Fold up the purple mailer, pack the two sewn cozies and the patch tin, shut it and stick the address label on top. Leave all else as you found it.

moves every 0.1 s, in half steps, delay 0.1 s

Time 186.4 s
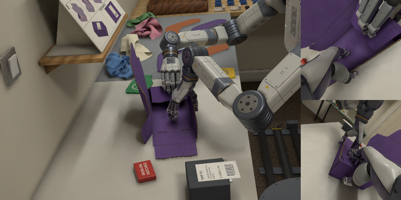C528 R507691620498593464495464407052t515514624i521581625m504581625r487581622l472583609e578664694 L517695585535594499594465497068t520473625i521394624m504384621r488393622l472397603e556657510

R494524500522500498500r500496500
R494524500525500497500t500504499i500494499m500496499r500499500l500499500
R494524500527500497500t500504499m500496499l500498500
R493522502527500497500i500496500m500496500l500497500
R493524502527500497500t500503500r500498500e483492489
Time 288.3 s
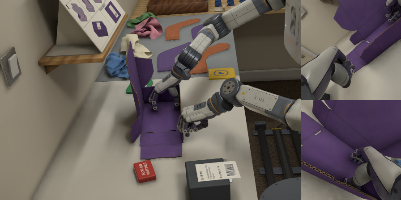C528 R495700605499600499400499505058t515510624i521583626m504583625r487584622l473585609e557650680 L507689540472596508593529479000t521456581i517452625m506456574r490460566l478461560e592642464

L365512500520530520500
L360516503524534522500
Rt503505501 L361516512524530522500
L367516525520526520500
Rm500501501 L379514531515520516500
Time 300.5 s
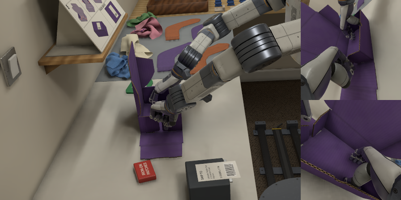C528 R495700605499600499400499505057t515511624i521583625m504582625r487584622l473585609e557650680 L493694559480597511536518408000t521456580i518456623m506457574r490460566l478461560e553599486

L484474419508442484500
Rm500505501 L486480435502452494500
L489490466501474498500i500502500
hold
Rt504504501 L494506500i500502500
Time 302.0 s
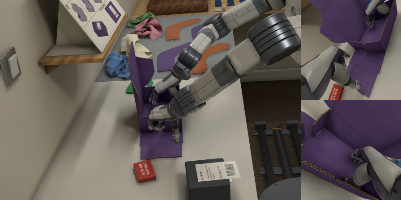C528 R495700605499600499400499505057t515511624i521583625m504583625r487584622l473585609e557650680 L491688542487598513570518431067t515509624i515396624m506457574r490460566l478461560e560592479

hold
hold
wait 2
L493506497499500497500t500486502i500507502
L491508495497500497500t501483499i500511502e497502503
L488510493497500497500t500483496i500511501e497504503
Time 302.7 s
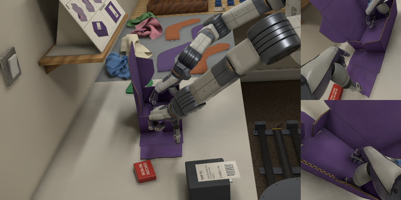C528 R495700605499600499400499505057t515511624i521583625m504583625r487584622l473585609e557650680 L491688542488599512570517430063t515506624i515398625m506457574r490460566l478461560e560592480

Rt503503501 L486512491495498496500t500488489i500512496e497504503
L485512488496498494500t501489484i500510491e493502508
L485512488496498494500t500494490i500514482e493500508
L485514490496500494500t501494492i501511485e489502511
Rt503502500 L486514491493500495500t500493497i501505501m500500499r500500499l501500499e489502511
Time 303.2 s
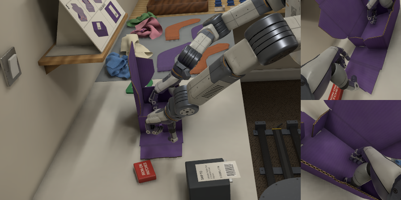C528 R495700605499600499400499505057t515511625i521583625m504583625r487584622l473585609e557651680 L489690539492599508571511431031t516485609i516422609m506457574r490460566l478461560e558593481

L485512490495498496500t500497498i500499501m501500500r500499500l501500500e493502508
L486512491496498494500t500495499i501506496m500500499r500500499l500500499
L486512491496500494500t501488497i503516488m500500497r500500497l500500498
L485512490496500494500t500501500i500499498m500500501r500500501l500500501
L486514491496500494500i499494501r500500501l500500501
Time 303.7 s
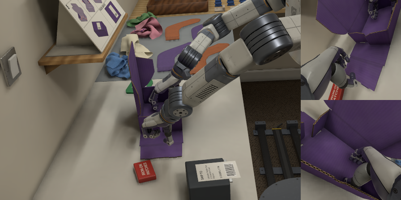C528 R495700605499600499400499505058t515511624i521583625m504583625r487584622l473585609e557651680 L487692537495600504572506431015t517475605i518433605m506456572r490460564l479461558e557593483

L485514490495498496500
L486514491495498496500
L485512490495498496500
Rm499504501 L486512491496500494500t500501500
L485512490496500494500
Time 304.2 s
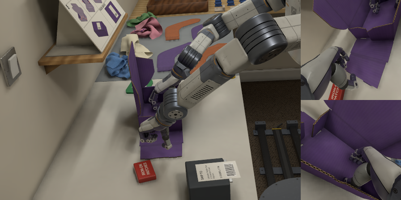C528 R495700605499600499400499505058t515511624i521583625m504583625r487584622l473585609e557651680 L484695534499600500573501431027t516482607i516423608m506457575r490460566l478461560e554594486

L486514491496500494500
Rt504503501 L486512491495498496500
L488512491495498496500e494510504
Rm500503501 L488508493
L491508495497500497500
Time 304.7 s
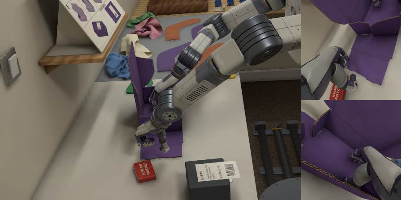C528 R495700605499600499400499505058t515511624i521583625m504584625r487584622l473585609e557651680 L482697532503600497573496432027t516482607i516423608m506457575r490460566l478461560e552595488

L494506498499500497500
hold
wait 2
Li504507504
hold
Li504512496
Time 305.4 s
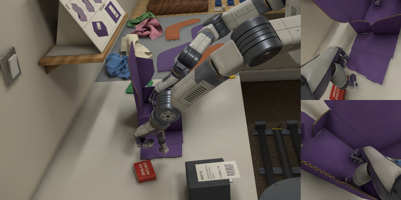C528 R495700605499600499400499505058t515511625i521583625m504583625r487584622l473585609e557651680 L482697531504600496573495432027t516482607i517424608m506457575r490460566l478461560e552596488

Rt504502500 Li503513495
Rm500502501 Li502512494
Li501511493
Li500510492
Li499510492
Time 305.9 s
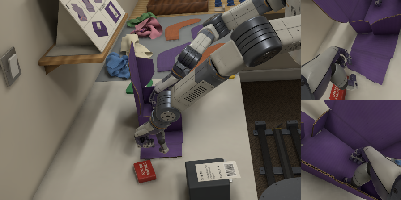C528 R495700605499600499400499505058t515510624i521583625m504583625r487584622l473585609e557651680 L482697531504600496573495432018t516482607i522443604m506457575r490460566l478461560e552596488

Rt504503501 Li499509491
Li499508491
Li499507491
Li499507493
Li499506494
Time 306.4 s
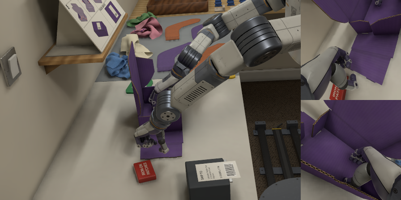C528 R495700605499600499400499505058t515510625i521583625m504583625r487584622l473585609e557651680 L482697531504600496573495432011t516482607i521457589m506457575r490460566l478461560e552596488

Li499506494
Li499506494
Rt504503500 Li500505495
hold
L496516500
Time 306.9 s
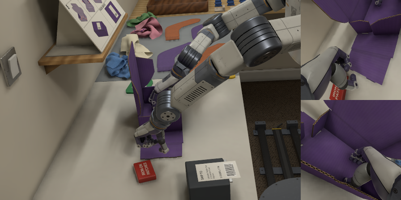C528 R495700605499600499400499505058t515510625i521583625m504583625r487584622l473585609e557651680 L482697531504600496573495432006t516482607i519466580m506457575r490460566l478461560e552596488

L496538500
L496550500
Rm500502501 L496546500
L495532502
Rt504504501 L497518507
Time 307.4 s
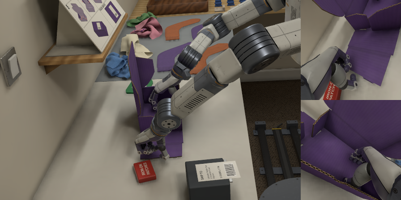C528 R495700605499600499400499505058t515510624i521583625m504583625r487584622l473585609e557651680 L482705531504600496573495432005t516482607i520467579m506457575r490460566l478461560e551602489

L498508510
L497508514
L496508511
L498508512
Rm500501501 L496506509
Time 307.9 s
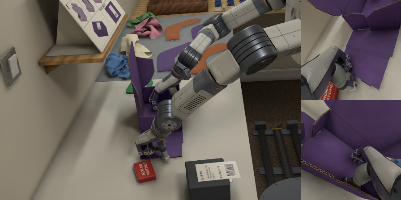C528 R495700605499600499400499505057t515511625i521583625m504584626r487584622l473585609e557651680 L482705533504600496573495432006t514483607i520467579m506457575r490460566l478461560e550602491

L497502507
L496496505
L496490505
Rt504504500 L497488503
L496496499
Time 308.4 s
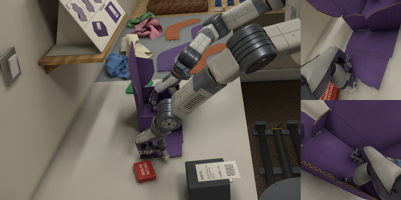C528 R495700605499600499400499505058t515510625i521583625m504583626r487584622l473585609e557651680 L482704533504600496573495432006t513484607i520467579m506457575r490460566l478461560e550600490

L496504494
Rm501501500 L495512490
Rt503504500 L496514488
L495516492
Rm500501500 L495514496
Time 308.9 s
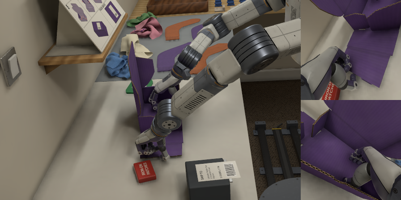C528 R495700606499600499400499505058t515510624i521583625m504583625r487584622l473585609e557651680 L482705532504600496573495432006t516483607i520467579m506457575r490460566l478461560e551601489

hold
hold
Ri500499500 L497508507
L497508514
Rm499500501 L498508516
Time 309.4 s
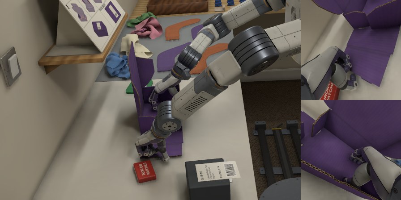C528 R495700606499600499400499505058t515511624i521583625m504584625r487584622l473585609e557651680 L482706532504600496573495432005t515482606i520467579m506457575r490460566l478461560e550602489

L498508512
hold
Rm500500501 L497504507
L497496507
L498486506
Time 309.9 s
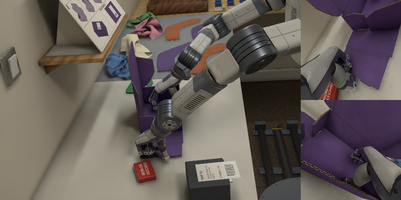C528 R495700605499600499400499505058t515510624i521583625m504583625r487584622l473585609e557651680 L482705533504600496573495432006t514483607i520467579m506457575r490460566l478461560e550601491

L496478505
L496476505
Rt503505501 L497474507
L496472509
L498468512e504476500
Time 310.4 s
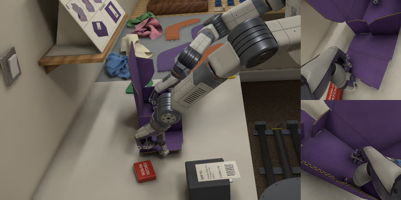C528 R495700605499600499400499505058t515510624i521583625m504583625r487584622l473585609e557651680 L482699534504600496573495432006t514483607i520467579m506457575r490460566l478461560e551597490

L496464516e508476497
L497462518e507474498
L497464520e503476503
L497468520
L498470523502502501500
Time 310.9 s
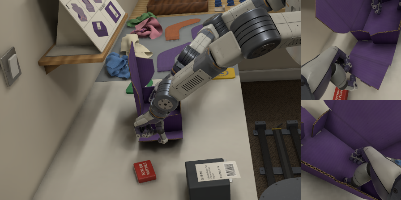C528 R495700605499600499400499505057t515510625i521583625m504583625r487584622l473585609e557650680 L482690537504600496573495432006t514483607i520467579m506457575r490460566l478461560e552591490

L500466528508510507500
L503458533518520515500
L506456536525530520500
Rt503505500m501500501 L507458539526534521500
L508462541529536519500
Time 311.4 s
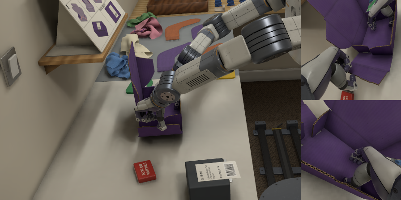C528 R495700605499600499400499505057t515510625i521583625m504583625r487584622l473585609e557651680 L483680545493599509562511422006t514483607i520467579m506457575r490460566l478461560e557593483

L506464545530536518500
L506470547530534516500
L504474551529530513500
L505482555524528509500
Rt503506500 L503484559523526507500
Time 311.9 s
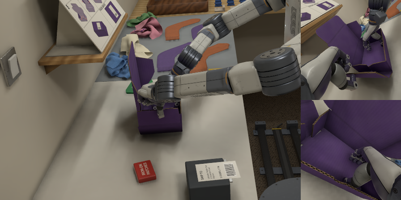C528 R495700605499600499400499505057t515510624i521583625m504583626r487584622l473585609e557651680 L486670559486592536532539414006t515483607i520467579m506457575r490460566l478461560e561613476

L503490561520522503500
L502494563518518503500
Rm500501500 L500500545512512502500
L498506523
Rm499500500
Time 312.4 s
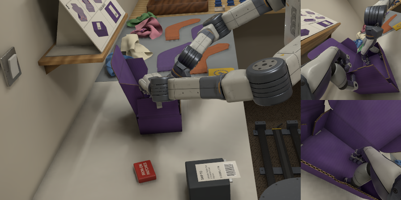C528 R495700606499600499400499505057t515511624i521583625m504584625r487584622l473585609e557651680 L487667570488587548519550416006t515483607i520467579m506457575r490460566l479461560e558619480

Rm500499500
hold
L504512491495496496500
Rt503505500 L516522463487492495500
L517530438483490494500
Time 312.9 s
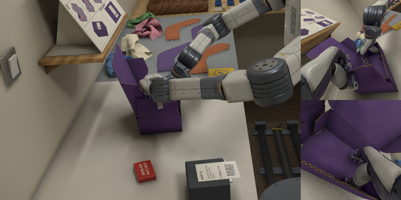C528 R495700605499600499400499505057t515511624i521582625m504584625r487584622l473585609e557651680 L489669567488588545522547414006t515483607i520467579m506457575r490460566l478461560e560618478

Ri500501500 L507536424487490495500
Rm500499501 L495542423493494497500
L490552424
Rt503505501 L490550424501502498500
L493544423507508498500
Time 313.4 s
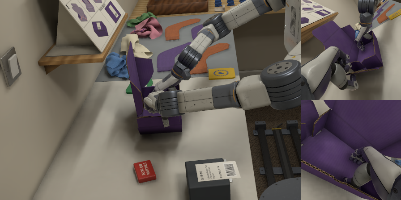C528 R495700605499600499400499505058t515511624i521583625m504583625r487584622l473585609e557651680 L490679548488591540526541413006t516483607i520467579m506457575r490460566l478461560e567620472

Rm500499501 L495526417515516501500
L500504415525528503500
L502486411531536503500
L503480412533538502500
L502484432527530502500
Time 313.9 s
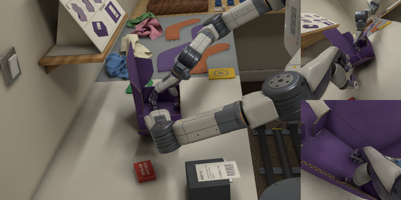C528 R495700605499600499400499505058t515511625i521583625m504583626r487584622l473585609e557651680 L491679529495582557508557418006t516483607i520467579m506457575r490460566l478461560e567627473

Rm501499500 L500494466515518501500
hold
L495502502
hold
hold
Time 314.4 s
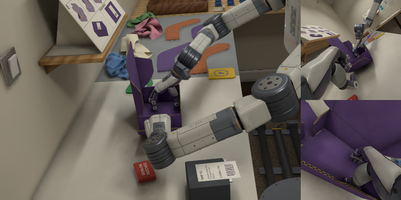C528 R495700606499600499400499505058t515511625i521583625m504583625r487584622l473585609e557651680 L492677523501577564498564423006t516483607i520467579m506457575r490460566l478461560e562630479

L493502502500498500500
Rm500499500 L488498504505494504500
L479492509510490508500
L471484515513484511500
L461474519518476515500
L453464517522470517500e520502482
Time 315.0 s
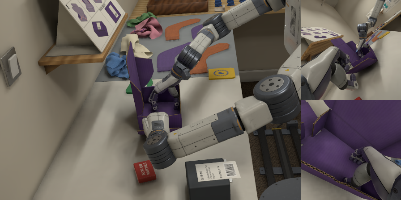C528 R495700606500600499400500505058t515511625i521583625m504583625r487584622l473585609e557650680 L488674526491572569500569428006t516483607i520467579m506457575r490460566l478461560e564631477

Rt502505500 L446454514525464518500e522502481
Rm500498501 L440444507527458519500e527504478
L439438498528452517500e533506474
L439432486527446512500e539504470
Rt502506500 L442432474527444508500e544502469
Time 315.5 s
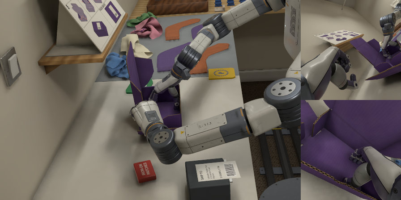C528 R495700605499600499400499505058t515510624i521583625m504583625r487584622l473585609e557651680 L474660528457553573510584446006t516483607i520467579m506457575r490460566l478461560e571632472

L447434465525442501500e541504471
L453442459524442494500e545500470
L466452455519446484500
L480466456515452476500
Rm500499500 L495478462511458470500
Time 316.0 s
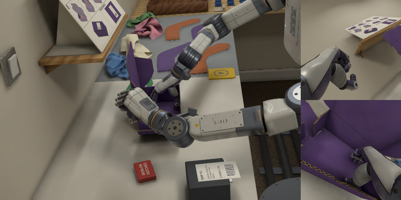C528 R495700605499600499400499505058t515510624i521583625m504583625r487584622l473585609e557651680 L463644518428543554534590473006t516483607i520467579m506457575r490460566l478461560e582631465

L511492472507466464500
L526504486502476460500
Rt503506500 L542512501499484457500
L555518514495492456500e537478480
L566522525492500454500e537480482
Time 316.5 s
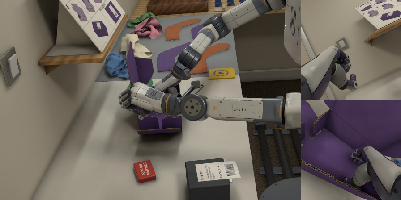C528 R495700605499600499400499505058t515511624i521583625m504583625r487584622l473585609e557651680 L468643513432562540562577487006t516483607i520467579m506457575r490460566l478461560e591629460

L575524533489508455500e533482485
L580524537490514460500e531480486
L580522537488516463500e526480488
Rm500498501 L576518535489518468500e521482491
L570514531490518470500e518484492
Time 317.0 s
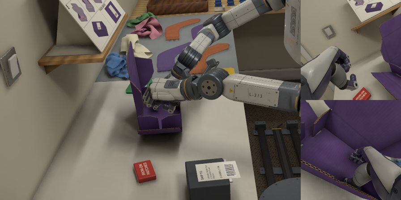C528 R495700605499600499400499505058t515511624i521583625m504583625r487584622l473585609e557651680 L489649520460584537584550477006t516483607i520467579m506457575r490460566l478461560e599624456

Rt503506501 L559512524490516475500e515486493
L545512517492512482500e510494497
L526508510495508490500
L511506506498504493500
L499504502
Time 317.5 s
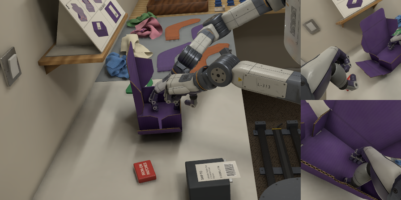C528 R495700605499600499400499505057t515511625i521583625m504583626r487584622l473585609e557651680 L505651526480592534588532464006t516483607i520467579m506457575r490460566l478461560e603621455

hold
L494504500500500500500
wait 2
Lt501502504i500499512m500500504r500500501
Rm501499500 Lt502509512i501481537m499499520r500502512l501501504
Lt503519517i501453547m498478542r498488541l501500525
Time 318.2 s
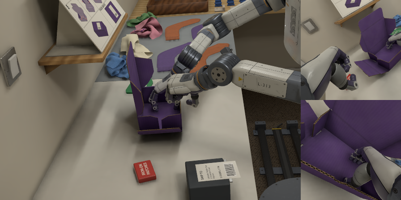C528 R495700605499600499400499505057t515511625i521583625m504583626r487584622l473585609e557651680 L505651526481592534588531464006t516483607i520468581m506457575r490460566l478461560e602622455

Rt503507500 Lt501526512i501434532m498445545r496461554l498476546
Lt500521505i500447510m499446530r497436541l491443541
Lt497511500i500472498m500462509r499444516l492436518
Lt497504499i500488497m500481500r501472502
Lr501488498l500485494
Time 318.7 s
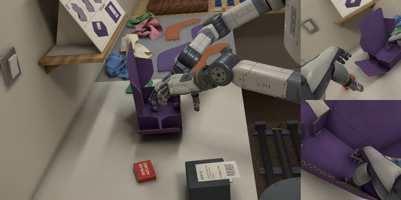C528 R495700606499600499400499505057t515511625i521583625m504583625r487584622l473585609e557651680 L505651526481592534588531464096t517512623i521398625m504401626r487400623l471405607e602622455

Rm500498500 L493502502t499495501i500505500m500507500r500505499l501506503
Rt502506500 L477498517t499484501i500515501r500509499l501510505
L459494536t500484501i500515501m500511500r500511500l500511504
L437490560t500487500i500512500m500511500r500512500l500511502
L422488577t500488500i500511500m500512500r500512500l500513501
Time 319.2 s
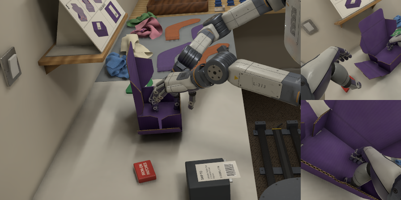C528 R495700605499600499400499505057t515511624i521583625m504583625r487584622l473585609e557651680 L500650531481592534588531464074t515497624i521410626m504407626r488406622l472411609e593629459

L414486587t500486500i500511500m500512500r500512500l500511500
L412484586t500487500i500511500m500512500r500512500l500503500
Rt503506500 L413484583t500496500i500502500m500501500r500506500
L417484580t501484498i500509499m500505499r500506500l500501500
Rm500499501 L429488569t500498500i500503500
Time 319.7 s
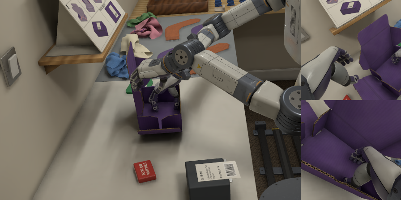C528 R495700605499600499400499505057t515511624i521583625m504583625r487584622l473585609e557651680 L480646551482592534588531464046t515483624i521423626m504421626r488423622l472421610e567638478

L443492554t501483496i500511498m500508498r500502500
L467498530500500500500t499505500i500499500m500503500
Lt499505501
L494502500i500495501
hold
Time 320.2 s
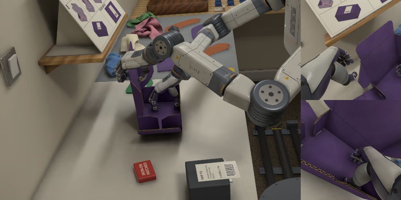C528 R495700605499600499400499505057t515511624i521583625m504582625r487584622l473585609e557651680 L471643560482592534588531463034t515476623i521428625m504426625r488425622l472423609e559638485

Rm499500500
hold
Rt503506500 L496508500
L493530508e502506501
L490554515
L488570519
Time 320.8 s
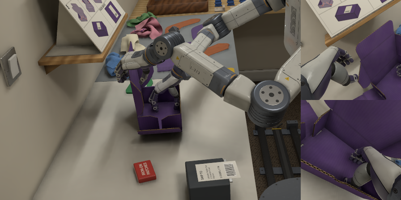C528 R495700605499600499400499505057t515511624i521583625m504583625r487584622l473585609e557651680 L471646561482592534588531464039t514480625i521426625m504426625r488425622l472423609e560639486

Ri500499500m500499501 L490570515500502500500
L493560508500516500500
Rt504505501 L497548501498532499500
L495526496497548501500
L493510495497560503500
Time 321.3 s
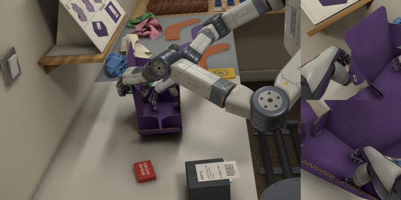C528 R495700605499600499400499505057t515511624i521583625m504583625r487584622l473585609e557651680 L471659564485592535584531454039t515480625i521426625m504426625r488425622l472423609e561643487

L486500497495568509500
Rm501500501 L483500500491570512500
L480500503492570514500
L482500504492568514500
L483502504494570517500
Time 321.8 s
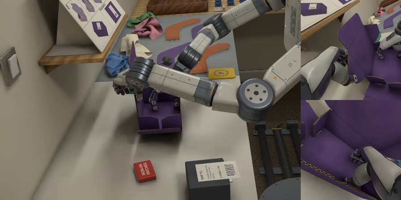C528 R495700605499600499400499505057t515511625i521583625m504582625r487584622l473585609e557651680 L469660563498594534545531416040t515481625i521426625m504426625r488425622l472423609e552640497

L485500505494566517500
Rm500501500 L490502505496542509500t499499499
L492502503499518504500
hold
Rt503505500 Li501499500
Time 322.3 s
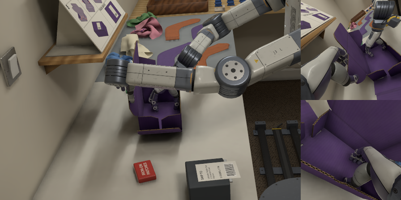C528 R495700605499600499400499505057t515511625i521583625m504583625r487584622l473585609e557651680 L467660564503595532503531405040t515481624i521426625m504426625r488425622l472423609e542630514

Rm500501501 Lt499498500
Li501500500
hold
Rm499501501
hold
Lt498499500
Rm500502501
L498506499499488497500
